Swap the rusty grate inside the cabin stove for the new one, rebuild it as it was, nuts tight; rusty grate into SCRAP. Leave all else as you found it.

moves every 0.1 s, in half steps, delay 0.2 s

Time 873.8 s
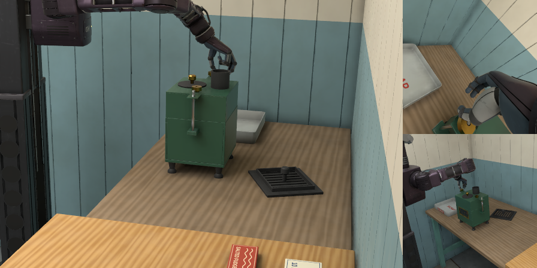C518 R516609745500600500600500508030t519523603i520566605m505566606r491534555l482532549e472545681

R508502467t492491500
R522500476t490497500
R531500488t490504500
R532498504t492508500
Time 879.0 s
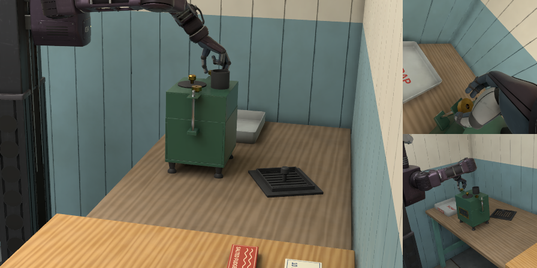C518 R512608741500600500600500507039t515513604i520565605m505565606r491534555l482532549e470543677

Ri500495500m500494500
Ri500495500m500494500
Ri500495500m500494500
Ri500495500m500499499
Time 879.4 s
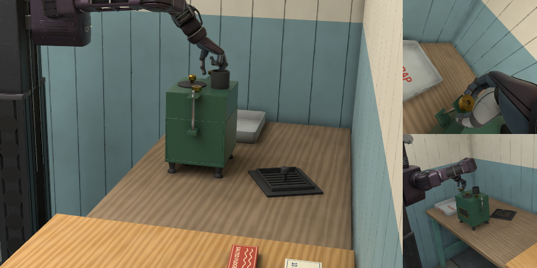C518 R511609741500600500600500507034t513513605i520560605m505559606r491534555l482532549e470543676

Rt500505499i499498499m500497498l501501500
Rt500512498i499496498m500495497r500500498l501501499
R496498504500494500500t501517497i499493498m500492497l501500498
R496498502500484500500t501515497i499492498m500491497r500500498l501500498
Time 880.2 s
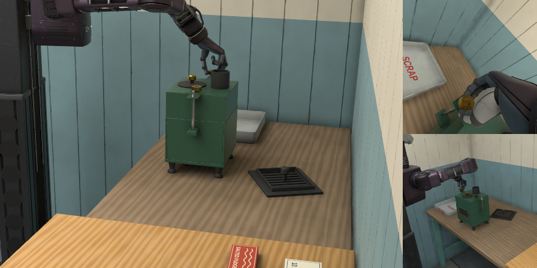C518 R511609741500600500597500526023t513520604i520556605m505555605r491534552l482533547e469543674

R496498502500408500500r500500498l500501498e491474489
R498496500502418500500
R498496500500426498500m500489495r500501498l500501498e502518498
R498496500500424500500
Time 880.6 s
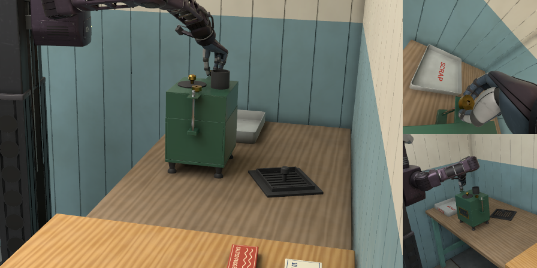C518 R511609741500600499564501577023t512520604i520556605m505555606r491534550l482533545e466540669

R498496500500416500500
R498496500502408500500t502514496m500490496r500501498l500501499
R498498502502402500500
R496498502502414500500e526532560
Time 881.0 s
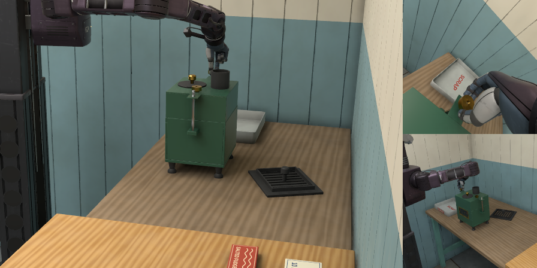C518 R511608741500600499514501599023t513520604i520556605m505555605r492535548l482534543e467548669

R496498502500440500500
R498496500500468500500
R498496500500488500500t500512497i499492498m500492497
Rt499509498i499494498m501494497
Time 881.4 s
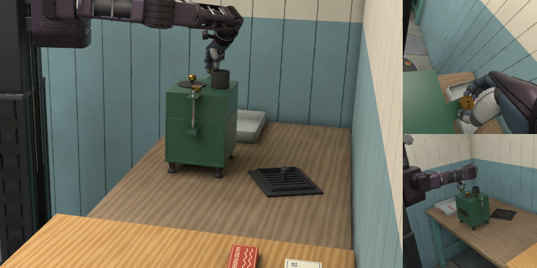C518 R511608741500600500465500594023t514519604i520555605m505554605r492536547l482535542e471555678

Rt499511497i499493498m501493497
Rt500513497i499492498m500492497
R498496500t501515496i499491497m499490496
R498480500
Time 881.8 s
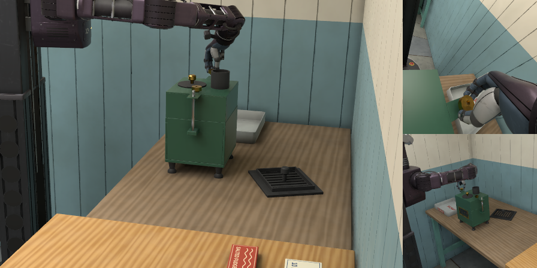C518 R511608741500600501460499592024t513519604i520555605m505555605r492536547l482535542e471556680

R496464496498504500500
R495458486498514500500i498492498
R494466477500524500500t501513497i498494498m501493497
R492480469500532500500t501510498i498495499m501494498
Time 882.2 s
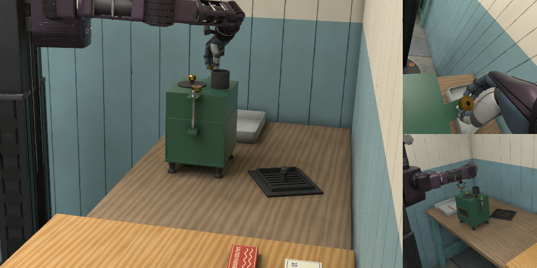C518 R510603740500600500462500593023t513519604i521554605m504554605r492536547l482535542e471554679

R492494467500534500500t501512497i499494498
R490504469500536500500t501514497i499493498m500493497e474486448
R490506471500534500500t501516496i499492498m499491497
R490504475500532500500
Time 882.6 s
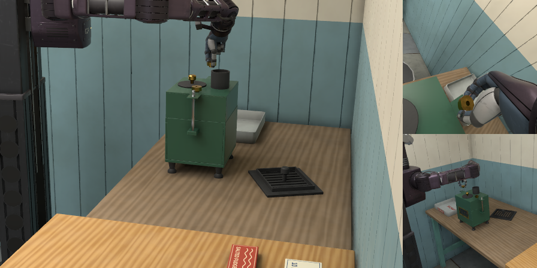C518 R509600734500600500480500598024t513519604i520555605m506554605r492536547l482535542e467551669

R492506477500530500500
R493514485500522500500
R495520492500512500500
R496516498
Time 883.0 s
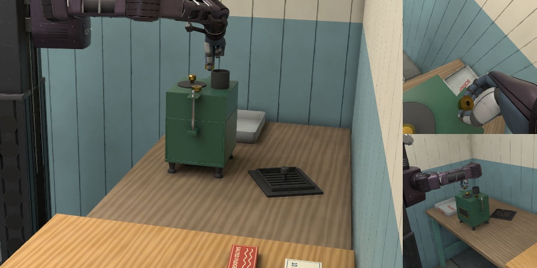C518 R508602728500600500506500600023t513519604i520555605m505554605r492536547l482535542e462549661

hold
R498500502
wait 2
R500512504502502498500e502500500
R500524506
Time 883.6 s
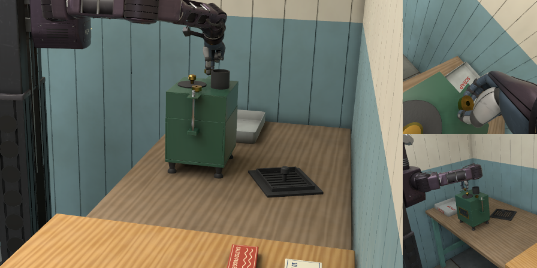C518 R507605727500600500509500600023t513519604i520555605m505554605r492536547l482535542e461550659

R500526506502502498500
R500522504502500498500
R500510502
hold
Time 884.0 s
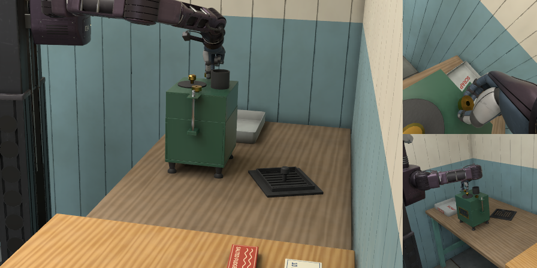C518 R508609728500600501510499600023t513519604i520555605m505554605r492536547l482535542e462551659

hold
Rt500512497i499494498m500494497
Rt500504499i500498499m500498499
Rt500499500i500501500m500501500
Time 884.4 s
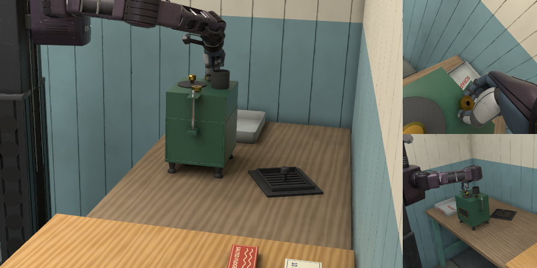C518 R508610728501600502509498600023t513519604i520555605m505554605r492536547l482535542e461552659

Rt500497500i500503500m500503500
Rt500495500i500505500m500505500
Rt500492500i500510500m500512500r500500503l500499503
Rt500496500i500508500m500509500r500499503
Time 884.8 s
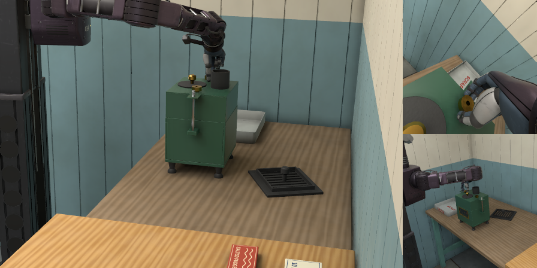C518 R508610728501600502509498600028t513516604i520557605m504556605r492536547l482535542e461552659

Rt500500501m501505500r500498506l501498505
R498498502i500501500r500499503l500499502
R498488502r500500503l500500501
R498478502t500501500r500500502l500500501
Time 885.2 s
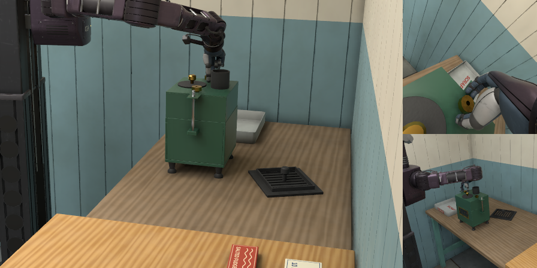C518 R508610728501600502509498600041t513512604i520566605m505566605r492534552l482533547e461552659

R498474502r500499502
R498476502r500500502
R498486502l501500501
Rr500500501l501500501
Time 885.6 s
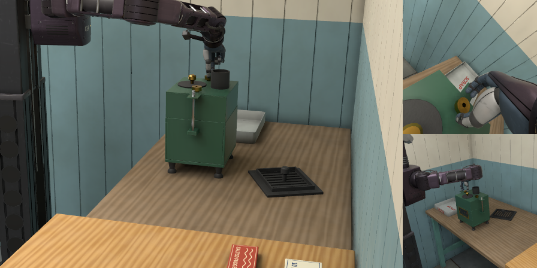C518 R508606728501600502509498600040t513513605i520566605m505565605r492534554l482533548e461551658

Rl500500501
Rl500500502
hold
R496494502500504500500
R494486502500510500500
R492480499500520500500
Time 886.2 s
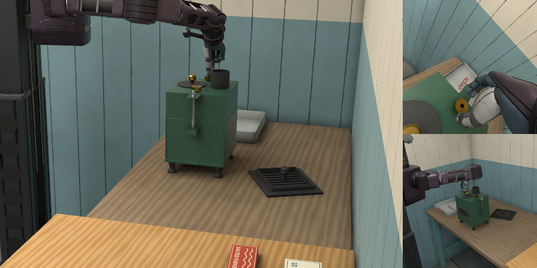C518 R508605728501600502509498600040t513513605i520566605m505565605r492534556l482533550e461550658

R490482495498530500500
R486484495498536500500e481464481
R484484495500538500500e481456485
R484482495500540500500e481456487
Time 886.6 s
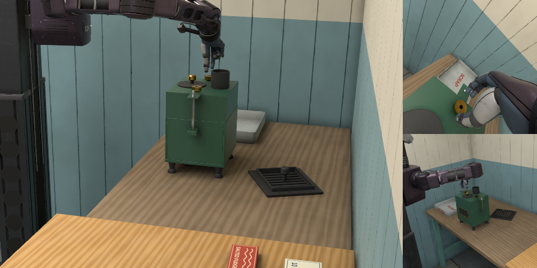C518 R506602727501600501525498597040t513513605i520566605m505565605r492534556l482533550e459546656

R486482493500540500500e481456489
R486484493500540502500e483462491
R484488493500540502500
R485488491500540502500
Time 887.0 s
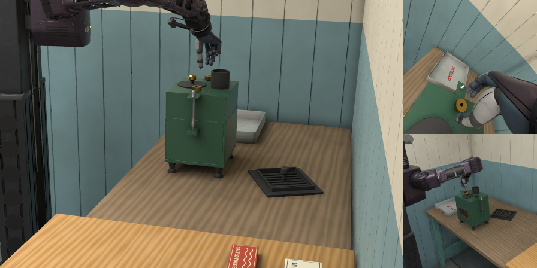C518 R504599725502600501548498588040t513513605i520566605m505565605r492534556l482533550e455537653

R485488489500540500500
R487490487500542500500
R487492485500540500500
R487494485500540502500
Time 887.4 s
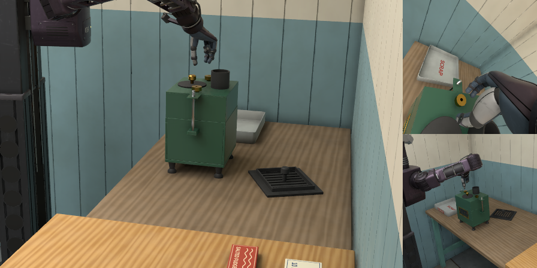C518 R501597723501600501570499571040t513513605i520566605m505565605r492534556l482533550e452532651

R487494483500540502500
R487496483500540500500
R485496481500540500500
R485498479500540502500e496494498
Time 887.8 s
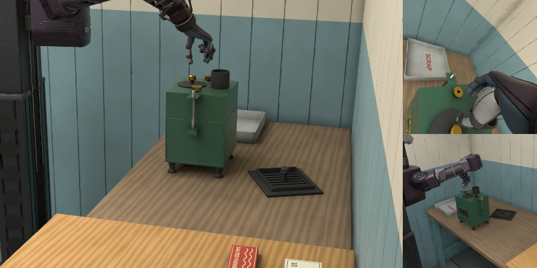C518 R499595719501600501589499546040t513513605i520566605m505565605r492534556l482533550e450532649

R488498477498540502500
R487498479498538500500
R487498481498538500500
R489502483500532500500
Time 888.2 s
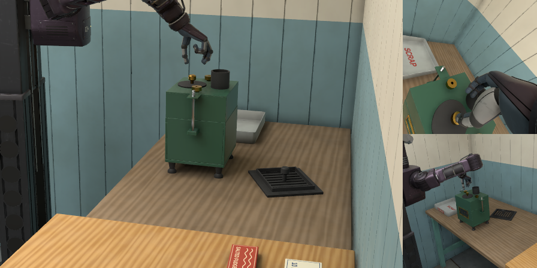C518 R496595714500600500598500519040t513513605i520566605m505565605r492534556l482533550e449531649

R493508489500524500500
R496508494500514500500
hold
R498500502
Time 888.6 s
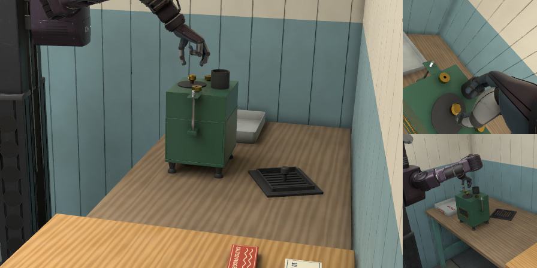C518 R495596711501600500600499499040t513513605i520566605m505565605r492534556l482533550e450532649

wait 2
R498512502
R498526504
R498536504
R500538502e510514507
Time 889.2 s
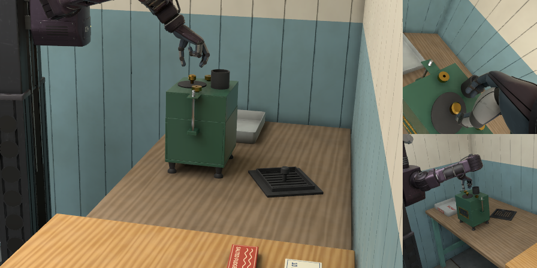C518 R494597710501600500600499498040t513513605i520566605m505565605r492534556l482533550e450533649

R498534502e508514505
R498526502
R498514502
hold
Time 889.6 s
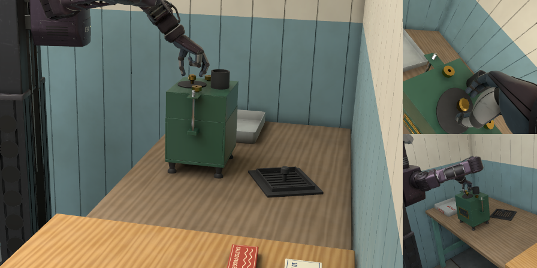C518 R494604711501600500600499498040t513513605i520566605m505565605r492534556l482533550e452536650

hold
Rt500505500i500495500m500495500
hold
Rt500505500i500495500m500495500
Rt500505500i500496500m500495500
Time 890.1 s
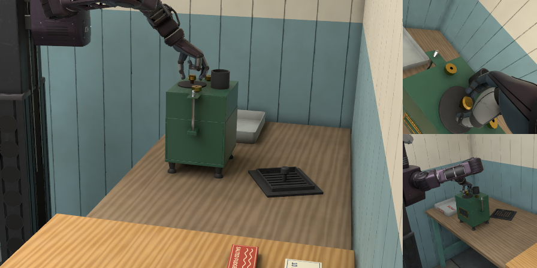C518 R494606711501600500600499498038t513514605i520564605m505564605r492534556l482533550e453538650

Rt500505500i500496500m500495500
Rt500505500i500496500m500495500
Rt499505500i500496500m500494500
Rt499505500i500496500m500494500
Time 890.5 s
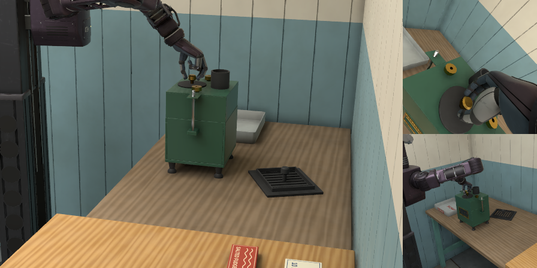C518 R494606711501600500600499498027t513520605i520559605m505558605r492534556l482533550e453538650

Rt500500499i500496500m500500499
Rt500500499i500495500
Rt501511497i499497499m500494498r500500499l500500499
Rt501519495i499494498m499489497r500500497l500500498
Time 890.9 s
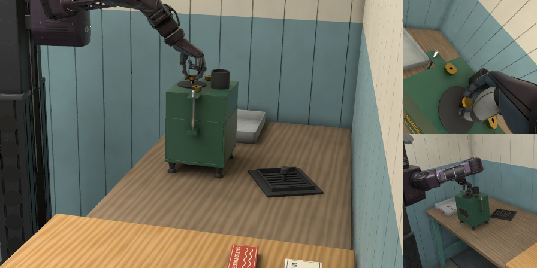C518 R494606711501600500600499498019t513523605i520554605m506554606r492534556l482533550e453538650

Rt501519495l501500498
Ri499493498l501500498
Rr500500498l501500498
Rr500500498
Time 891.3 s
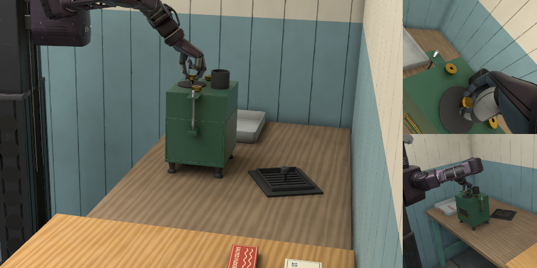C518 R494606711501600500600499498017t513524604i520554605m505554606r492534554l482533549e453538650

Rr500500498l500500498
hold
Rr500500498l500500498
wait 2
R500500502m500490496r500501498l500501499
hold
R502500500
hold
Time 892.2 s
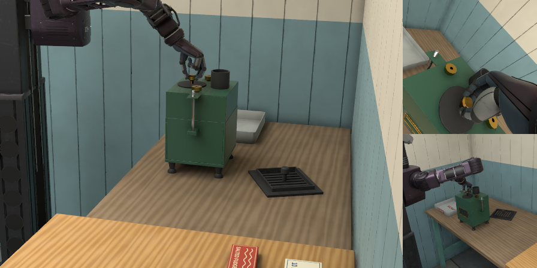C518 R494606711501600500600499498016t512525605i520553605m505553606r492534548l482534544e453538650

R500500502r499501499l500501499
hold
hold
R498480504
R497458510
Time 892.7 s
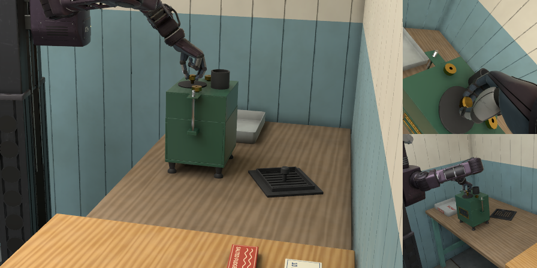C518 R495606710501600500600499498016t513525605i520553605m505553606r491535547l482535543e453538650

R492438529500496500500t502518494m500489495r500501500
R484432555500492500500t502520493i498491497
R476452582500488500500t502522492i498490496m500487494e532458558
R471482598498486500500t502523491e544452583
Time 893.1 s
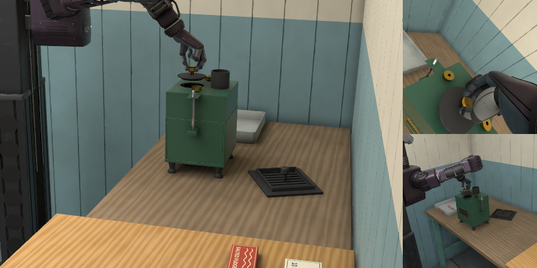C518 R494600712500600500600500499016t513525605i520553605m505553606r491535547l482535543e452534651

R470502608500486500500e549460598
R470506606500486500500e543462605
R470510604500486500500e539476605
R469516600500484500500e535494599
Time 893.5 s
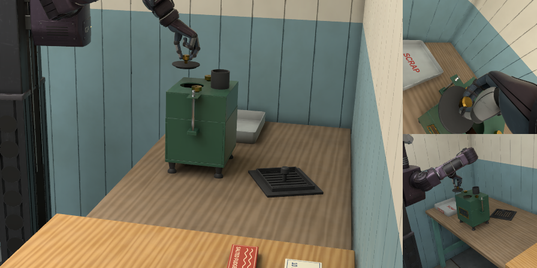C518 R489595733500600500600500509016t513525605i520553605m506553606r491536547l482535543e460525666

R473538590500476500500e534524581
R481560573500470500500e532548560
R489582545502474500500e530576534
R494596524502482500500
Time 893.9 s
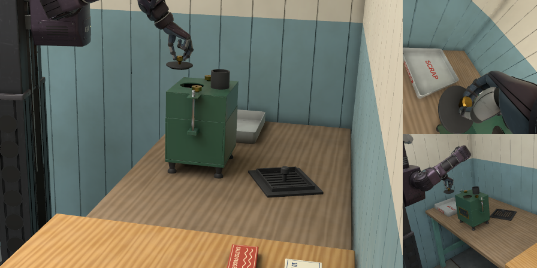C518 R483601752500600499597500523016t513525605i520553605m506553606r491536547l482535543e468524686

R497606508
R498606502
R498606500t501522492m499486493
R498608500e497620492
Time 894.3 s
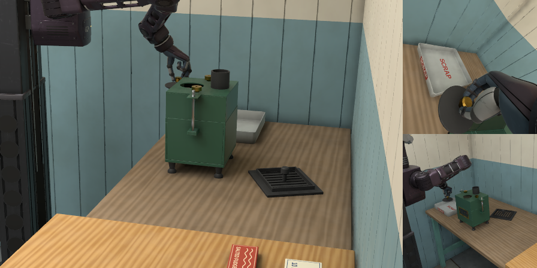C518 R482621757500600500594500533016t513525605i520553605m506553606r491536547l482535543e473541692

R498608500e487626485
R498606498e477620484
R498600498e469612486
R498594498e469594492
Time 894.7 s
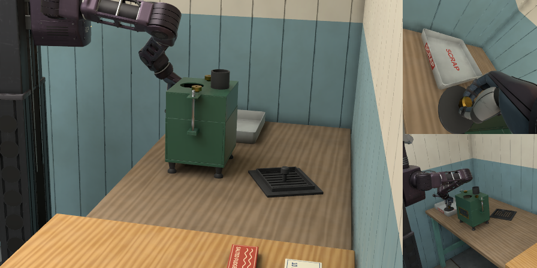C518 R482643757500600500594500533016t513525605i520553605m506553606r491536547l482535543e473563691

R498574498e472572496
R498550500e474554492
R498524500
hold
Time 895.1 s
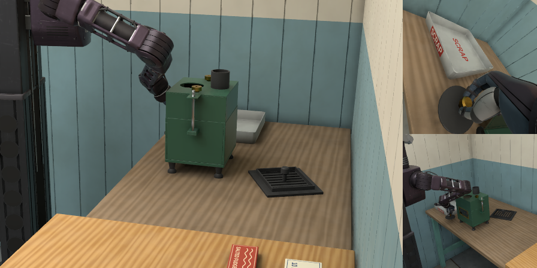C518 R482660757500600500594500533016t513525605i520553605m506553606r491536547l482535543e467583690

hold
hold
R496506502496498498500
R496516504492498495500e489522509
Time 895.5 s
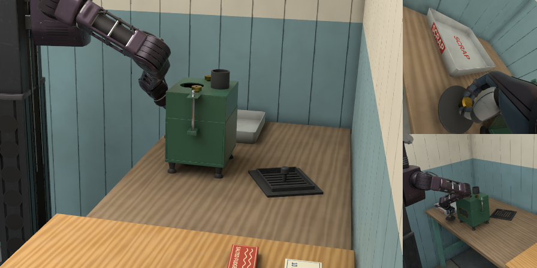C518 R482663757500600500594500533016t513525605i520553605m506553606r491536547l482535543e465587689

R496522504e485530507
R498518502e486526503
R498510502
hold
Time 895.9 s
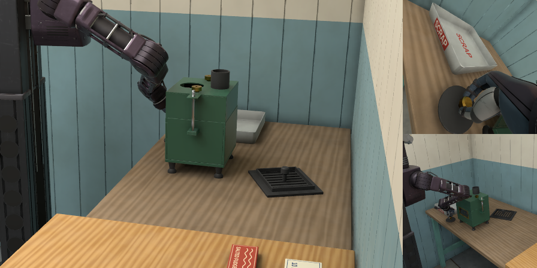C518 R482667757502600497594499534016t513525605i520553605m506553606r491536547l482535543e464590690

hold
R498500502
R498502502i498491498
hold
Rm498485492
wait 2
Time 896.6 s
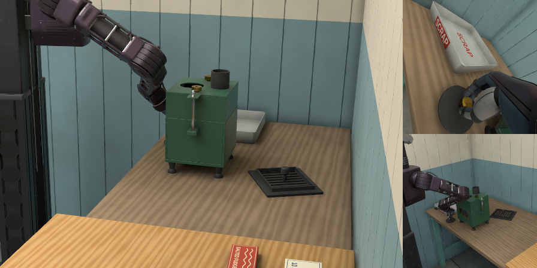C518 R482668757502600497594499534016t513525605i520553605m506553606r491536547l482535543e462592690

R500498502
hold
R500498502
hold
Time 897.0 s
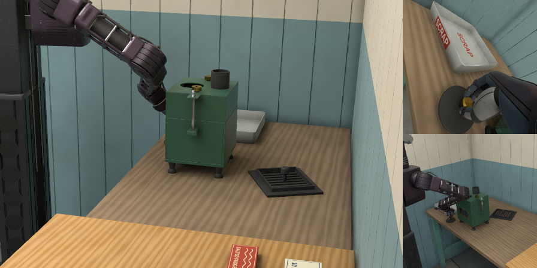C518 R482668757502600497594499534016t513525605i520553605m505553605r491536547l482535543e462592690

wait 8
Rt501518494i499493497m500488494
Rt500507498i500497499m500495498
Rt500499500i500501500m500501500
Rt500497500i500503500m500503500
Rt500496500i499505500m500505500
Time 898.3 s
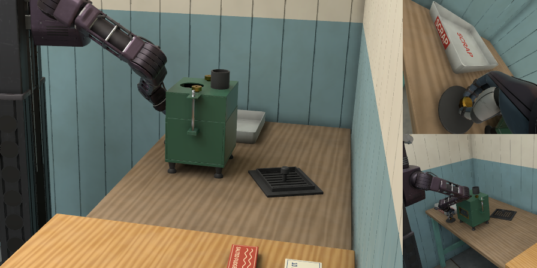C518 R482668757502600497594499534017t513524605i520553605m505553605r491536547l482535543e462592690

Rt500488500i500513500m500513500r500499503l500499503
Rt500491500i500510500m500510500
Ri500506500r500498504l500498505
Rr500499504
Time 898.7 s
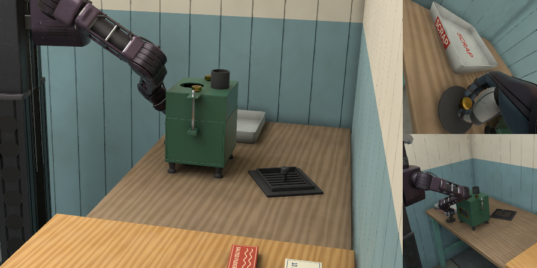C518 R482668757502600497594499534029t513518605i520560605m505560606r491536548l482535544e463592690

Rr500499504l500500502
Rr500500503l501500501
R498492500t500501500l501500501
R498482500r500500501
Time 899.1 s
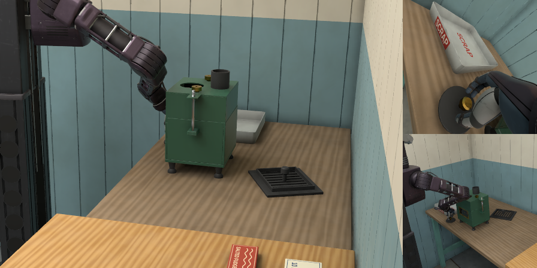C518 R482668757502600497594499534041t513512605i520566605m505566605r491534553l481533548e463592690

R500476500r500500501l500500501
R500478500
R498484502
hold
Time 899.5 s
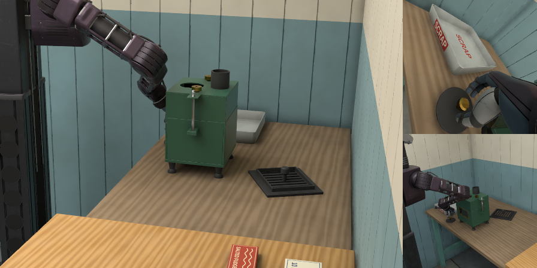C518 R482665757502600497594499534041t513513605i520566605m505566605r492534555l482533549e463591690

R500498502
hold
hold
Rt500499500i500501500
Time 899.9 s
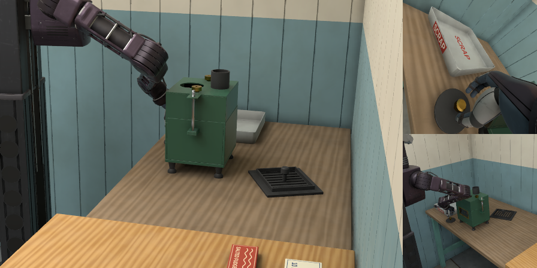C518 R482663757502600497594499534041t513513605i520566605m505566605r491534555l482533550e464590689

Rt500495500i500506501m500503500r500499503l501500501
Rt500487501i499514501m500510501r500498517l502497509
Rt500481499i498518499m499518500r498516540l500506530
Rt500482498i498516498m498519500r498544543l496532539
Rm498514499r498555527l493552526
Rr500541507l494548506
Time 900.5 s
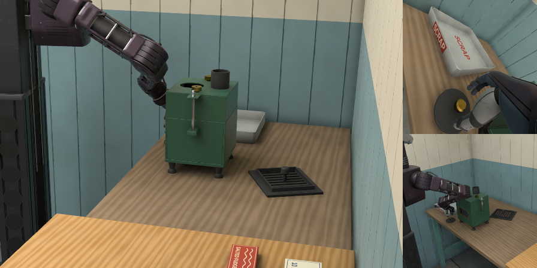C518 R482663757502600497594499534064t513501606i519579606m505576606r491532576l483530563e464590689

Rr500519498l498525496
Rr500507498l500510496
R498490502l500504498
R498470502
